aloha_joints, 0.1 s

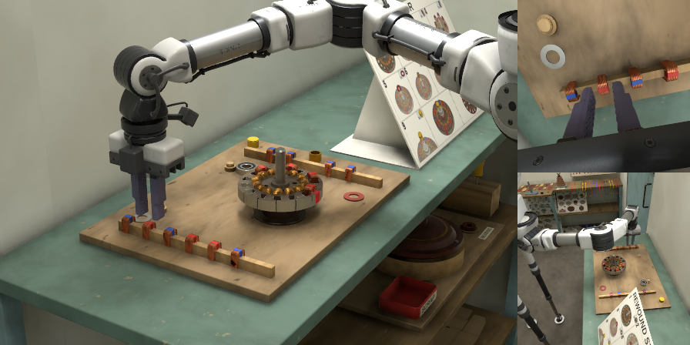R joints 25 98 -98 90 -82 82 -25, 769 185 67, 0 -1 -100, -100 2 0, 22. Torso joints 608. Base. Camera -21 1125 656, 49 -78 -40, -85 -53 0
[0.433, 1.717, -1.714, 1.564, -1.425, 1.436, -0.445, 0.20, 0.608, 0.000, 0.000, 0.000]

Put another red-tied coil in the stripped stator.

[0.428, 1.716, -1.716, 1.564, -1.432, 1.430, -0.446, 0.20, 0.608, 0.000, 0.000, 0.000]
